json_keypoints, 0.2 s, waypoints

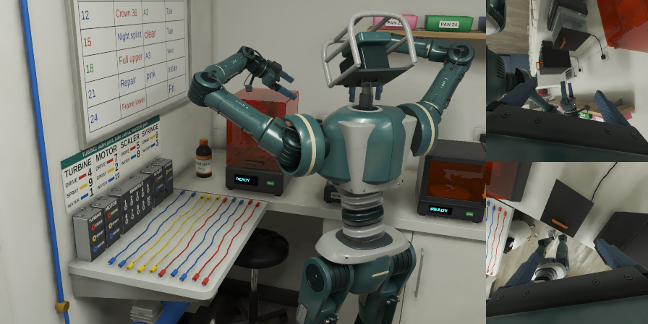R 334 -250 427, 0 0 -100, 0 -100 0, 110. L 412 23 468, -17 -84 -52, 86 -39 34, 110. Base. Camera -1064 913 773, 85 -41 -33, -42 -91 2
{"right": {"points": [333.9, -250.1, 547.2, 334.0, -185.0, 427.3, 333.8, -315.0, 427.1]}, "left": {"points": [432.6, 123.6, 530.5, 467.9, -1.8, 489.8, 356.5, 48.6, 445.6]}, "base": [0.0, 0.0, 0.000]}

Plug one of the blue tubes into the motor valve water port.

{"right": {"points": [333.7, -250.0, 547.9, 333.9, -185.0, 427.9, 333.7, -315.0, 427.9]}, "left": {"points": [457.2, 186.6, 511.1, 529.9, 73.8, 486.1, 411.2, 60.8, 537.5]}, "base": [0.4, -0.2, 0.000]}
